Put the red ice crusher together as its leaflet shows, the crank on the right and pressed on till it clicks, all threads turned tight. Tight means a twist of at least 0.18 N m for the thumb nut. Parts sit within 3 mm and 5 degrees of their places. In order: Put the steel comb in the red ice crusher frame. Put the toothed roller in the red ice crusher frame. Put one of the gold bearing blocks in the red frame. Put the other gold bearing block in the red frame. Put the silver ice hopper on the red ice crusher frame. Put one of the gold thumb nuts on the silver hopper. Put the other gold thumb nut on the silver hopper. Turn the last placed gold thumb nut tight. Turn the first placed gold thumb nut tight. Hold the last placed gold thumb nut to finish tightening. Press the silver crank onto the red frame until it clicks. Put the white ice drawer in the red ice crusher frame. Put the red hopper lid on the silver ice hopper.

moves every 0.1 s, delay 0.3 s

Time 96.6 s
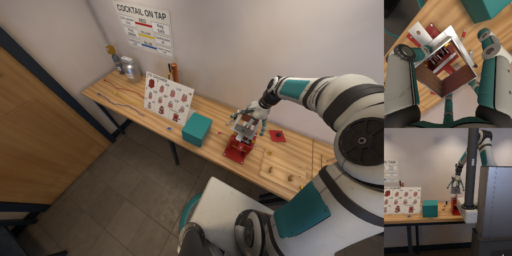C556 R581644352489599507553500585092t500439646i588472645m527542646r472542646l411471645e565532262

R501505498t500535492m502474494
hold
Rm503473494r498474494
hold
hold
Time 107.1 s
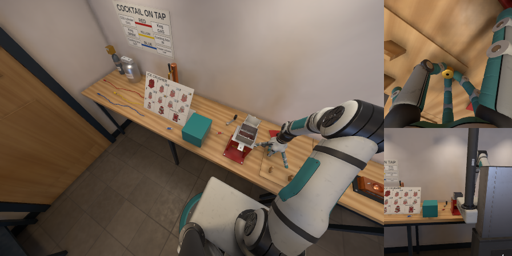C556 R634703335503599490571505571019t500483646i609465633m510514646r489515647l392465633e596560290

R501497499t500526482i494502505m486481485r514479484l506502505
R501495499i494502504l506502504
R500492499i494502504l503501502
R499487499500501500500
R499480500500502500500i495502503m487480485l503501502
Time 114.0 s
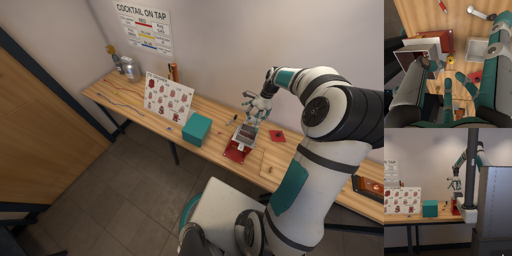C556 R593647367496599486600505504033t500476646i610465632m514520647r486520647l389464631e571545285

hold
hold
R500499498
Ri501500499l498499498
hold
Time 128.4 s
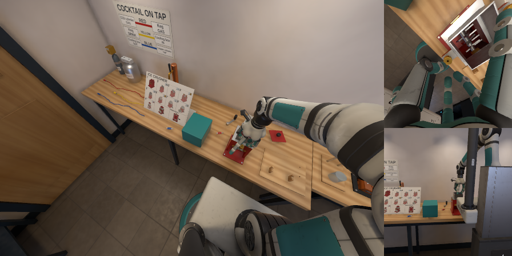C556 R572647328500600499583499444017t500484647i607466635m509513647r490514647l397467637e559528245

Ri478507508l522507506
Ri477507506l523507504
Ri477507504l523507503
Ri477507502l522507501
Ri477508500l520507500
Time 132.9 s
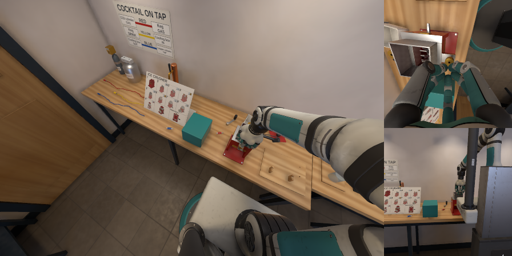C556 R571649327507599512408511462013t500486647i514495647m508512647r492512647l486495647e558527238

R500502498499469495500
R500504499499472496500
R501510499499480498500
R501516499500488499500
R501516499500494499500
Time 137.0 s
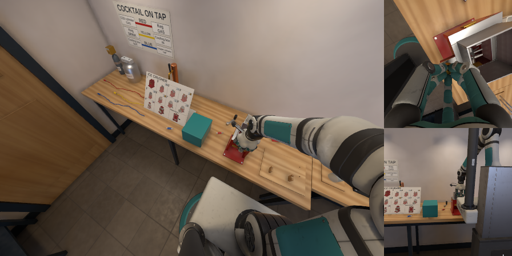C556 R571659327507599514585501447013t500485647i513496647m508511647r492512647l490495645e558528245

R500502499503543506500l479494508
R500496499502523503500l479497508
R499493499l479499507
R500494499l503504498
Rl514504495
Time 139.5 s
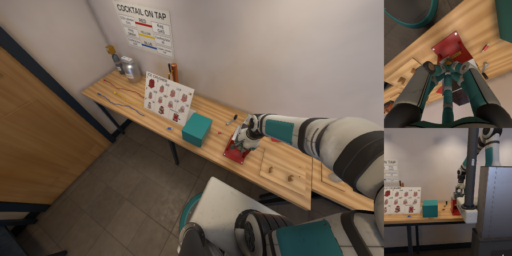C556 R571657327507599514525485596012t500486647i513496647m508511647r492511647l486495647e558528243

R501499499496448493500
R501499499496448492500
R500499499496447492500
R500500499496447493500
R501499499496447493500
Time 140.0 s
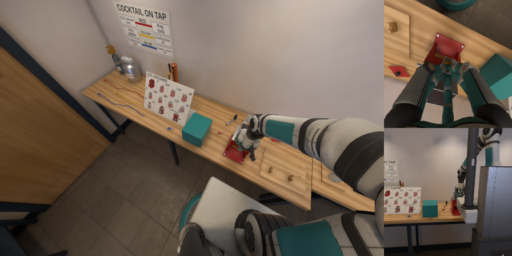C556 R571657327507599514427496568012t500486647i513496647m508511647r492511647l486495647e558528243

R501499500496447493500
R500499499496447493500
R500500499496448493500
R501500499497448493500
R501500499497447493500
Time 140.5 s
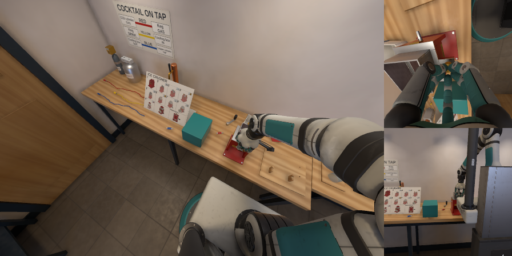C556 R571657327507599513403510477012t500486647i513496647m508511647r492511647l486495647e558528243

R501501499496447493500
R501503499496451493500
R500506499498469496500
R500507499500492499500
R501504499502520503500
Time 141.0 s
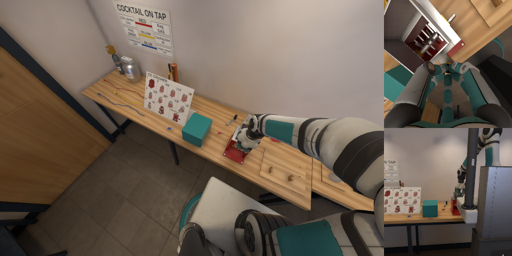C556 R571658327507599513465515408012t500486647i513496647m508511647r492511647l486495647e558528244

R501503499503541506500i501500500
R501503499504551507500m500501501l501500500
R500503499504554507500i503503501m500502501r500499501
R500503499504554508500i503504502m500504502l503500499
R501503500504554508500i501502501m500506503l505500498
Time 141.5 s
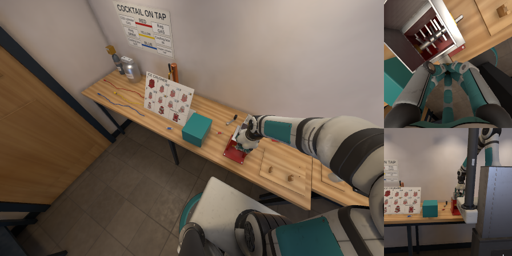C556 R571660327507599514439515422012t500486647i512494646m508510646r492512647l485496647e559528245

R502503500504554508500i499500500m499508503l506501497
R502503499504554507500
R501503500504554507500i498498499m501503501r500500498l498500501
R501503500504554507500i497497498m502502501r501499497
R502502499504554508500i497497498m503498499r499499497
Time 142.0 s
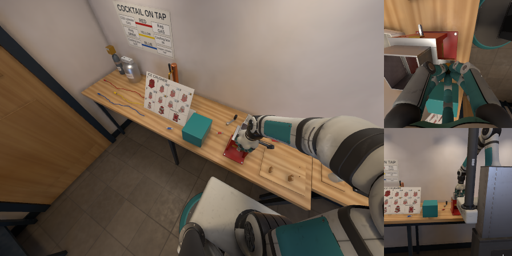C556 R571660327507599514400506508012t500486647i515497647m508510646r491512648l489496646e559528245

R501502499504554508500t500499500i496498498m502496498r500497497
R501503499504554508500t500498501m500496499r499499500l497498501
R501503499504554507500t500497501i497501499m499499500r500500502l496497501
R501503498504554508500
R501503498504554508500t500498501i501504501m498501500l499498502
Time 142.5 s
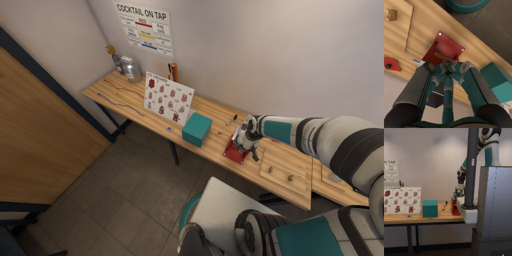C556 R571660328507599514451491587012t500487646i513494646m510511646r492511644l488497646e559528245

R501503498504554508500t500497502i502505502l498497503
R501503499504554508500t500497503i503506502l498495504
R501504499504554508500l496492504
R500504499504554508500t500501500i501501500l494490505
R500504499504554508500t500503498i498498499l491488505
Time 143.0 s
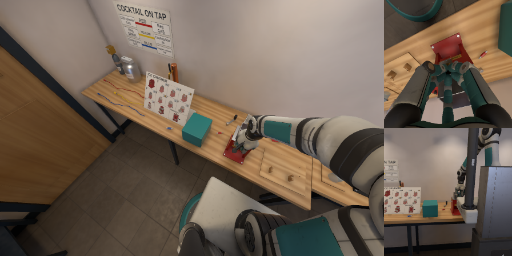C556 R571660328507599514554484583013t500484648i514498648m508512647r492512647l488498646e559528245

R500504499504554508500t500504496i498497499l489487506
R500505499504554507500t500504495i498497499l486486506
R500504499504554507500t500501498l482486507
R500504499504554508500t500500501l481487507
R500504499504554508500l480488508
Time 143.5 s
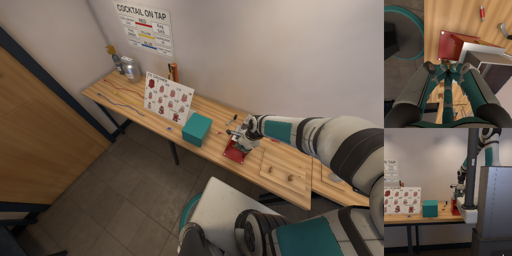C556 R571659328507599514599491510012t500486646i514497647m508512647r492511647l490496645e558528245

R500504498504554507500t500500501l480490508
R500504498504554507500l480492508
R499504499504554508500l480494507
R499501499503541506500l480496507
R500495499502520502500l480498507
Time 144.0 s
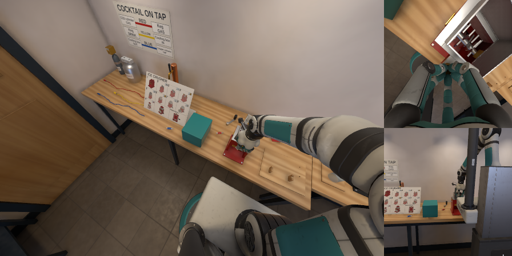C556 R571660328508599514557507418012t500485647i513496647m508512647r492511647l488494645e558528245

R500493499l493502503
Rl510504497
Rl515503495
R501499499
Rl507501497
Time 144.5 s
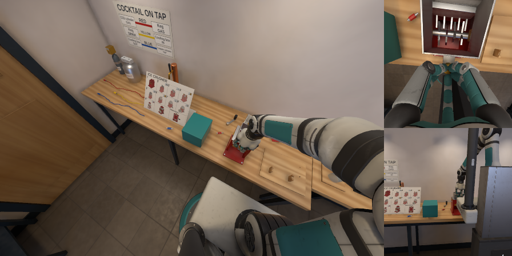C556 R571658327508599514523512403012t500486647i513496647m508512647r492511646l474494651e558528243

R501499499499487499500
R501499499497467496500
R501499499496454494500
R501499499496449494500
R501499499496447494500
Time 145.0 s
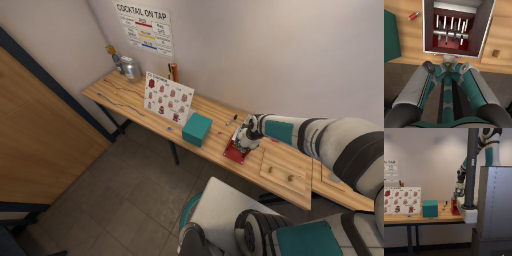C556 R571658327507599514536510407012t500486647i513496647m508512647r492511646l486496647e558528243

R501499499496447493500
R501499499497447493500
R500499499497447493500
R500500499496448493500
R500500499496448493500
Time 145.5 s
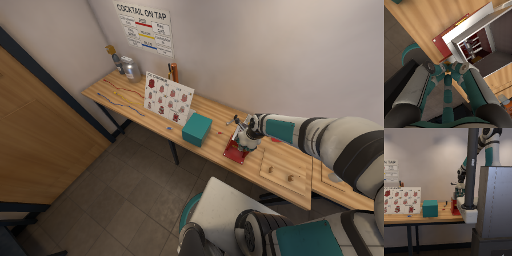C556 R571657327507599513599495485012t500486647i513496647m508512647r492511646l486496647e558528243

R501500500496447493500
R501499499496447493500
R501499499496447493500
R501499499496447493500
R501499499496448493500
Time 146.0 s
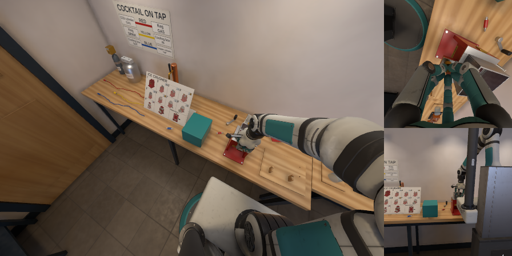C556 R571658327507599513566485573012t500486647i513496647m508512647r492511646l486496647e558528243

R500500499496448494500
R500500499496447494500
R501499499497447493500
R501499499497447493500
R500499499496447493500
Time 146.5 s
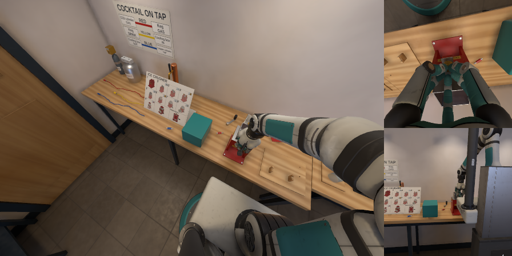C556 R571658327507599513485488598012t500486647i513496647m508512647r492511646l486496647e558528243

R500500499496448493500
R501500499497448493500
R501499499497447493500
R501499499496447493500
R500499499496447493500
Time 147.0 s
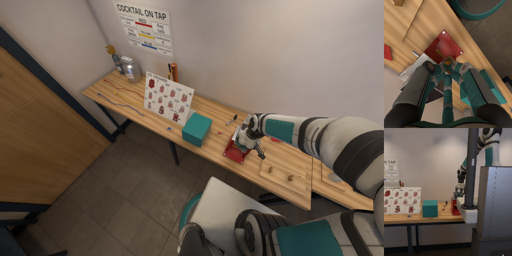C556 R571658327507599513409501542012t500486647i513496647m508512647r492511646l486496647e558528243

R500500499496447493500
R501499499497447493500
R501500499497448493500
R501501499497448493500
R500504499497452494500
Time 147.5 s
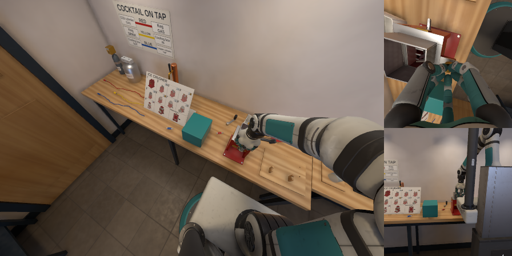C556 R571658327507599513416513448012t500486647i513496647m508512647r492511646l486496647e558528243

R500506499498471496500
R501507499499495499500
R501504499501522503500
R501503499503543506500
R501503499504552507500i501501500r499500501l502500500
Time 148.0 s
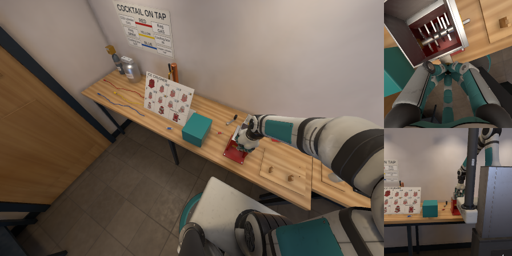C556 R571660327507599513474515405012t500486647i513496647m508512647r492511646l486496647e559528245

R501503499504554507500i502503500m500500501
R500503499504554507500i504504501m501500501r498499501l501500500
R501503499504554508500i505505501
R501503500504554508500i502502501m502502501r497499500
R502502500504554507500
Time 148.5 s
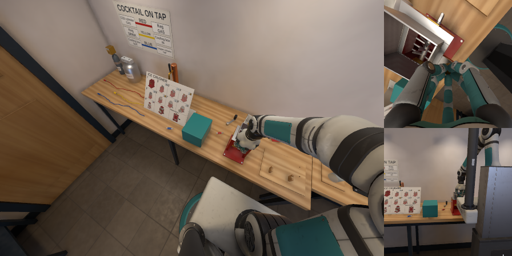C556 R571660327507599513412513454012t500486647i513495646m508511646r492512647l487496647e559528245

R502502500504554507500i497498500m501503501r500499499l499500500
R502502500504554507500i497498499m500505502l499499500
R501502500504554507500m498506502r504499498l498498500
R501502500504554507500i496499498m497507502r505499497l498497501
R501502499504554507500i495499498m496507502r505498497l497496502
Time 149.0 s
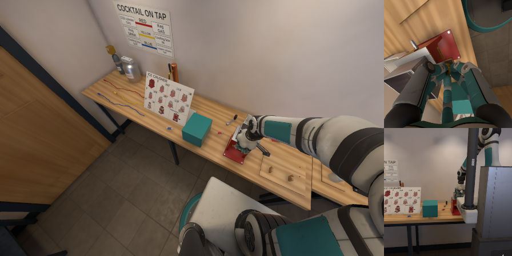C556 R571660327507599514412500547013t500486647i516497648m509510646r490512647l487497646e559528245

R501502499503554508500t500500501i494499497m498503501r504497498l497495503
R501502499503554508500i499501499m501495499r498500502l499498502
R502502498504554507500i500502500l499497502
R501503498504554507500t500499500i501504501l498495503
R501503499504553508500i500504501l497493504
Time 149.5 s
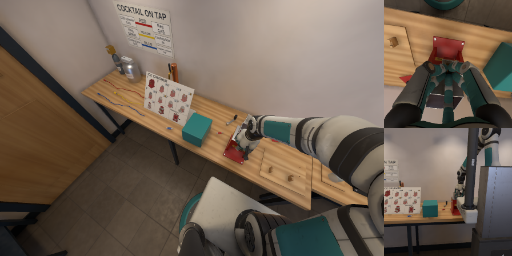C556 R571660328507599513500487599013t500486647i513494646m507517649r494510645l487497646e559528246

R501503499504553508500t500498499i499504500m500499499l495490504
R500504499504554507500t500498499i498500499l493488505
R500504499504554507500
R500504499504554508500
R500504498504554508500
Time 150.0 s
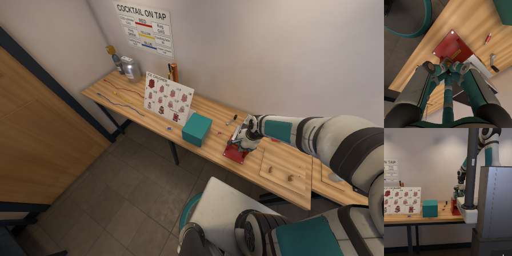C556 R571660328507599514577486562013t500485646i515498648m508512647r492512647l489496646e559528245

R500504498504554508500t500502501i500499500l493501502
R500504499504554507500l490503502
R500503499504554507500l486503503
R500503499504554507500l482500505
R500503498504554508500r497498499l482497507
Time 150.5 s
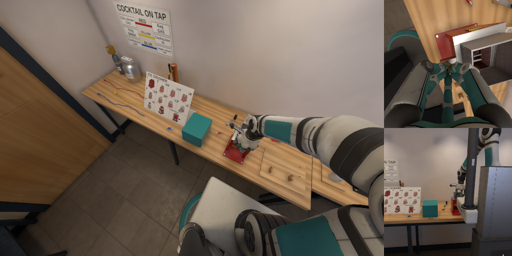C556 R571660327507599513595498470013t500484647i513496647m508512647r492511647l491496645e559528246

R500503499504553508500r495496499l486494507
R500499499503539505500r493495499l492492506
R500493499501518502500r493495500l497491504
R500491499r499500501l505498500
Rr503503501l507503497
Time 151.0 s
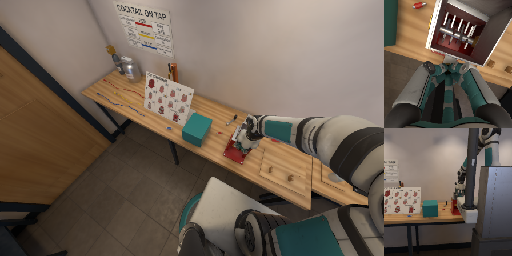C556 R571660327507599513531511405013t500486647i513496647m509512647r491511646l482497647e558528245

Rr505503501l506505497
Rr504502500
hold
R501500499499484498500
R500500499498462495500
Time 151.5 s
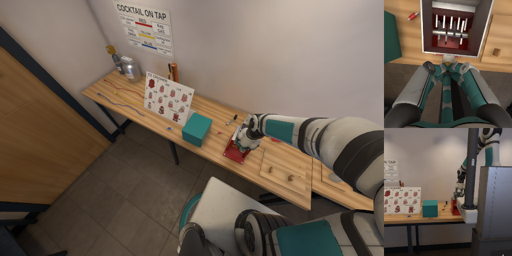C556 R571658327507599513523511403013t500485647i513496647m509512647r491511647l485495647e558528243

R500500500497449493500
R500500500497447492500
R501500499496447493500
R501499498496447493500
R501499499496448493500
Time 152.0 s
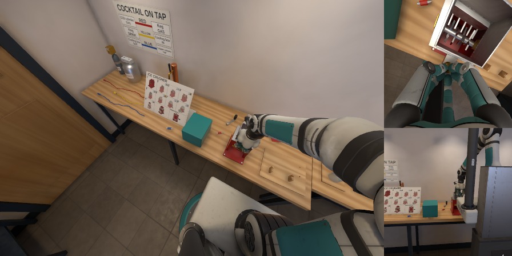C556 R571658327507599514571505430013t500485647i513496647m509512647r492511647l486495647e558528243

R501499499496448493500
R501500499496447493500
R500500499496447493500
R500499499496447493500
R501499499496447493500
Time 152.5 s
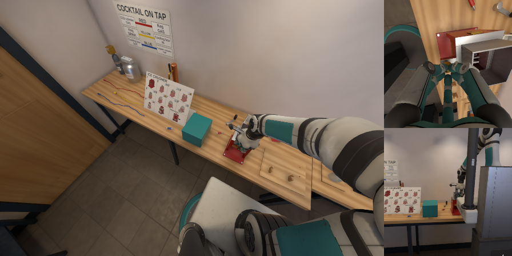C556 R571658327507599514595489529013t500485647i513496647m509512647r492511647l486495647e558528243

R501499499497448493500
R501500499497448493500
R500499499496447492500
R500499499496447492500
R501499499496447493500
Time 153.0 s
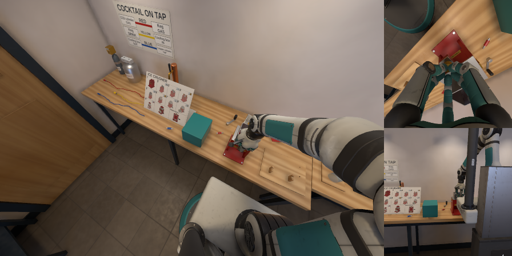C556 R571658327507599514528484595013t500485647i513496647m508512647r492511647l486495647e558528243

R501500499496448493500
R501500499496448493500
R500499499496447492500
R500499499496447492500
R500499499496447493500
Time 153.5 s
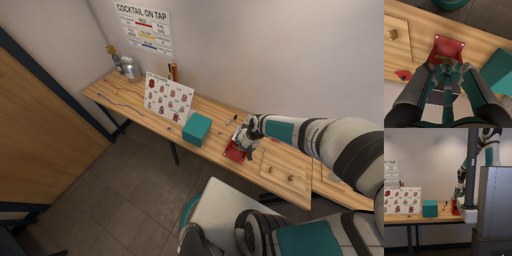C556 R571658327507599514443493582013t500485647i513496647m508512647r492511647l486496647e558528243

R501500499496447493500
R501500499496448493500
R501499499496448493500
R501499499496447493500
R501499499497447493500
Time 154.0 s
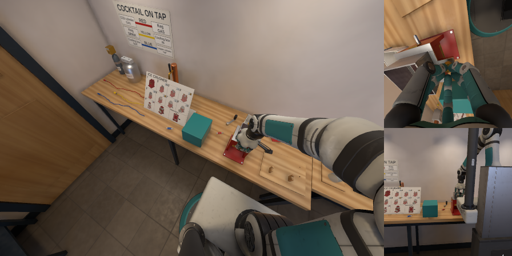C556 R571658327507599514400508498013t500485647i513496647m509512647r492511647l486495647e558528244

R500500499497447493500
R500502499496448493500
R501505499497457494500
R501507499499477497500
R501506499500503500500
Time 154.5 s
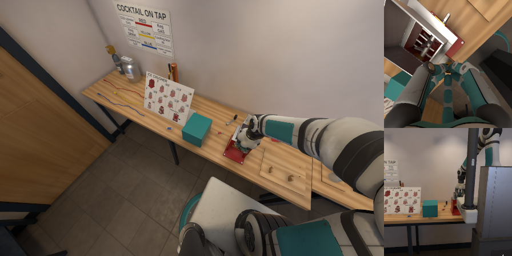C556 R571658327507599514447516417013t500485647i513496647m508512647r492511647l486496647e558528244

R501504499502530504500
R501504500504547507500r499501501
R501504500504553507500i500501499l501500500
R501503500504554507500m499502501r497502502l502500500
R501503500504554507500i500502499m498503502r496502503l503500499
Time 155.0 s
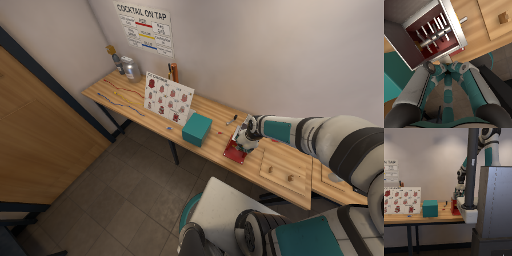C556 R571660327507599514449516416012t500485647i514495647m509511646r493511646l486496647e559528245

R501503500504554508500m498504503r495502503l504500498
R502503500504554508500
R502503500505554507500i500499501m502502501r503499498l499500500
R502504501504554507500m504502501
R502504500504554507500m505503501r503499498
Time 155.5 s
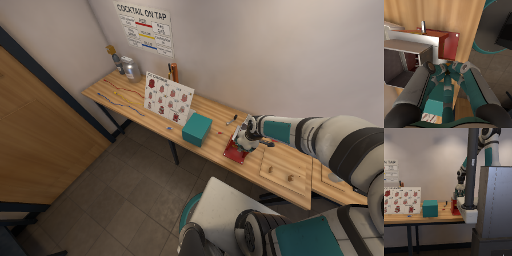C556 R571660327507599513400506506013t500486647i514497646m507511646r488513649l488496646e559528246

R502503500504554507500m504504501
R501503499504554507500i499500500m503505502r500498499
R501503499504554508500t500499500m500503501r500497499
R501503499505554508500t500498500i498500499m498499500l499498501
R501503499504554508500t500497501i497500499m497497499r500499500l499497502
